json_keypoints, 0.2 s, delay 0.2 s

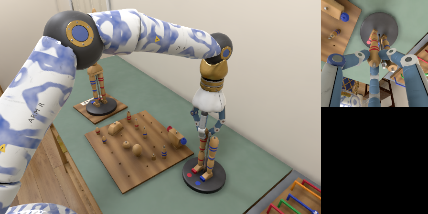R 615 65 178, -4 -2 -100, -1 -100 2, 18, tips 0 -18 145, 14 8 146, -15 8 146. Base. Camera 204 -283 624, 48 67 -56, 81 -59 -1
{"arm": {"points": [620.3, 67.1, 298.2, 615.6, 83.6, 178.0, 615.3, 45.5, 178.8], "thumb": [0.0, -17.6, 145.4], "index": [14.4, 8.3, 145.7], "middle": [-14.8, 8.3, 145.9]}, "base": [0.0, 0.0, 0.000]}

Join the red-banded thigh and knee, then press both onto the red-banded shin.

{"arm": {"points": [620.5, 67.3, 293.8, 615.8, 76.3, 173.6, 615.6, 53.1, 174.2], "thumb": [0.0, 1.9, 134.9], "index": [-10.4, -5.8, 129.1], "middle": [10.9, -6.0, 128.3]}, "base": [-0.2, -0.1, 0.000]}
